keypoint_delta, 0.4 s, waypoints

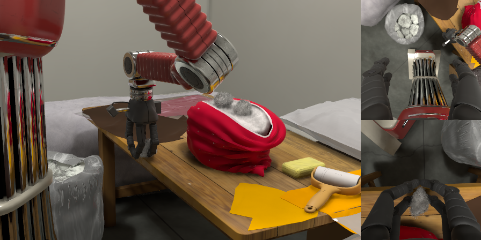R -93 508 1379, 0 100 0, -44 0 90, 0, tips 18 -9 143, 18 6 142, -18 9 143, -18 -10 143. L -318 79 1374, 0 100 0, 95 0 -30, 126, tips 18 74 147, 18 -74 147, -18 -74 147, -18 74 147. Camera 522, 0 29 96, 100 -2 0

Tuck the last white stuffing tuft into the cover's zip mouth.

R500500500507500486493499514t500493504i500509504m500512505r500490505 L500500500500500500500500500
